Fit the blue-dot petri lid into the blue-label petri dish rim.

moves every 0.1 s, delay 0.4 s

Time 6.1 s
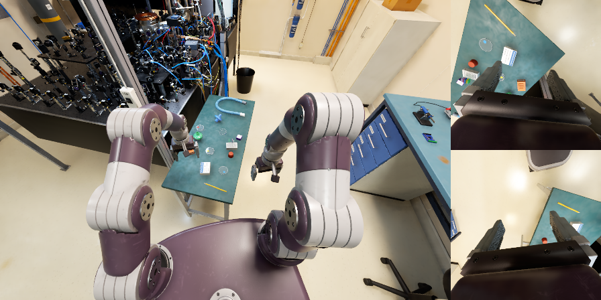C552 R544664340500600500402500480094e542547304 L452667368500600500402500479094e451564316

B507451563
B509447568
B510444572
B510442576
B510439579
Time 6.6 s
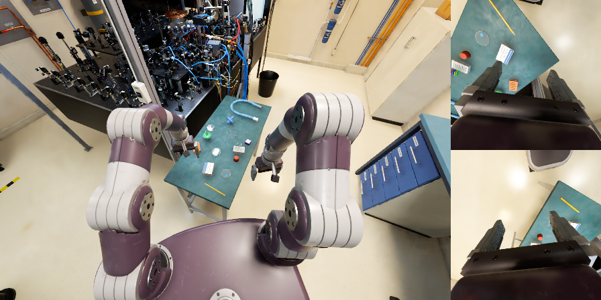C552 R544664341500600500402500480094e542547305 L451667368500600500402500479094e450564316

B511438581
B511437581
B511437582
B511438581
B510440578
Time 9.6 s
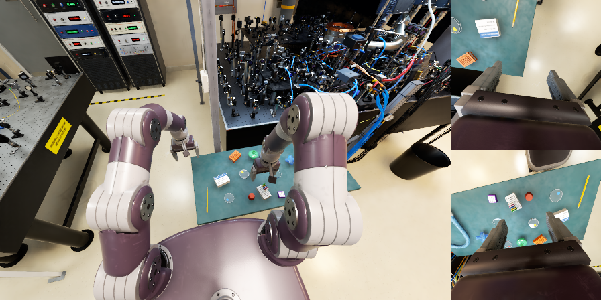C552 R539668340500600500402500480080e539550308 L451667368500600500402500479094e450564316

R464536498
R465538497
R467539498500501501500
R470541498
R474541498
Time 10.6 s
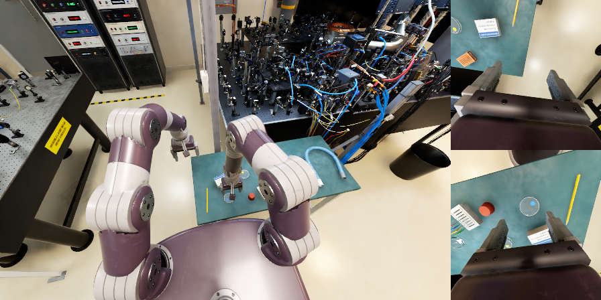C552 R506709339501600499402501482080e512584327 L451667368500600500402500479094e450564315

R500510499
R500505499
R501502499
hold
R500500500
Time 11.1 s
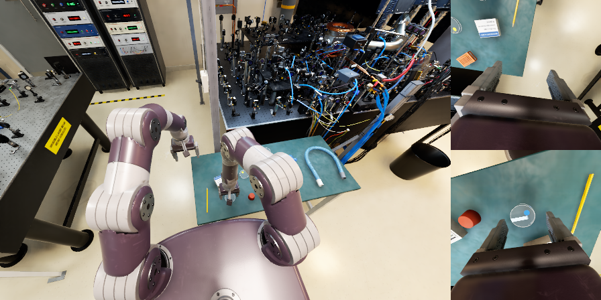C552 R505721339500600500402500482080e509595329 L451667368500600500402500479094e450564315

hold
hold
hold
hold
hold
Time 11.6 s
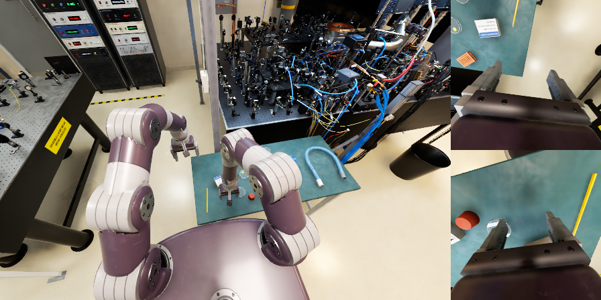C552 R505722339500600500402500482080e509596330 L451667368500600500402500479094e450564315

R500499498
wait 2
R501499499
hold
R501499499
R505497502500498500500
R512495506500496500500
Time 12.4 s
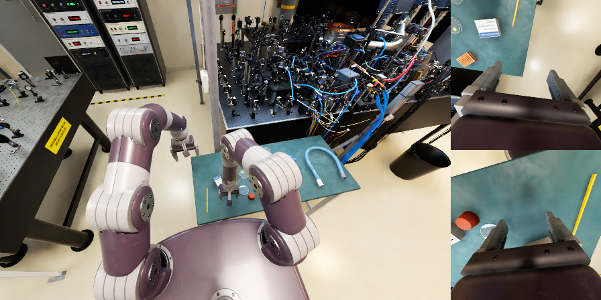C552 R505722339500600500402500482080e509596329 L451667368500600500402500479094e450564315

R522493512500492500500
R530491517500489500500
R533492520500488500500
R533494520500489500500e528495520 Le500502501
R527499517500493500500e524500517 Le501502500
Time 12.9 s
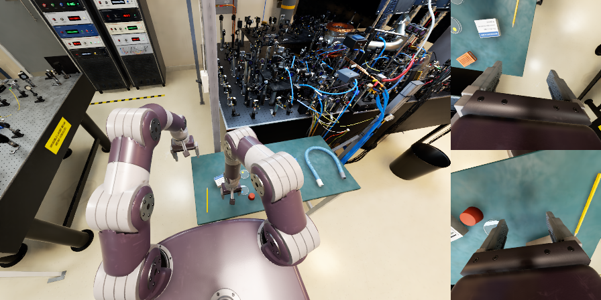C552 R511720342500600500403500475080e514594332 L451667368500600500402500479094e450564315

R520504512e518507510
R511507507e510508504
R503507504
R500505501
hold
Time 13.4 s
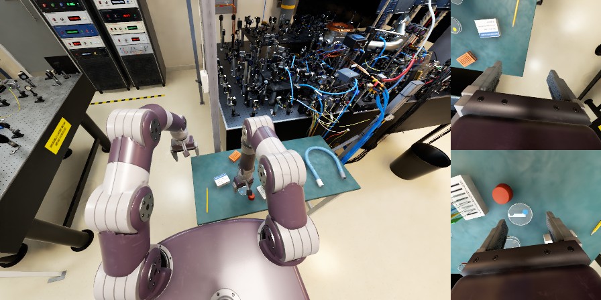C552 R526719351500600500408500461080e527593342 L451667368500600500402500479094e450564315

R500500500
hold
hold
hold
R499505499
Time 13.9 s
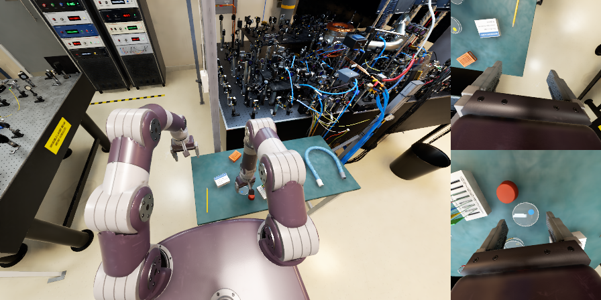C552 R527722352500600500408500461080e528595343 L451667368500600500402500479094e450564315

R498510498
R498512498
R499512499
R500509499
R500505499
R500502499
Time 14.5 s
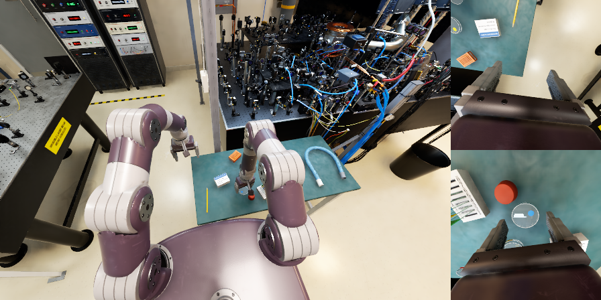C552 R526725352500600500408500461080e527599343 L451667368500600500402500479094e450564315

hold
hold
R500499499501500500476
hold
hold
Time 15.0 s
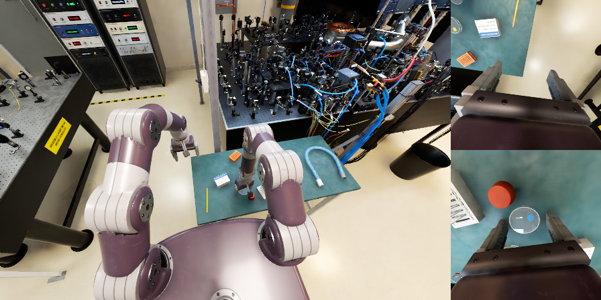C552 R526729352500600500408500461080e527602342 L451667368500600500402500479094e450564315

hold
R500498499
R500493499
R500486499
R501475499
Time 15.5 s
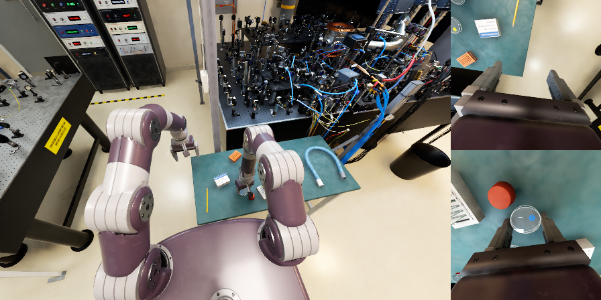C552 R526729352500600500408500461059e527602342 L451667368500600500402500479094e450564315

R503467501e502468506 Le500502501
R509470506e507470513 Le500503501
R516476511
R521481515
R529487521
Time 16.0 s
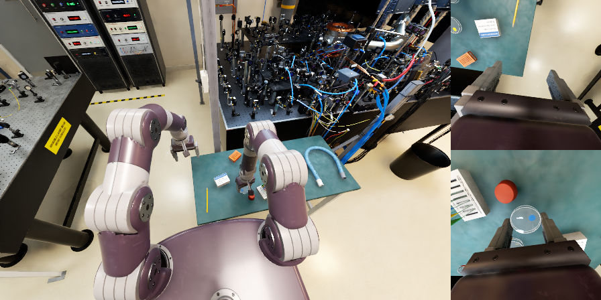C552 R527719352500600501408500461059e528592342 L451667368500600500402500479094e450564315

R537494526
R543497527
R545498525
R547499521
R548499519
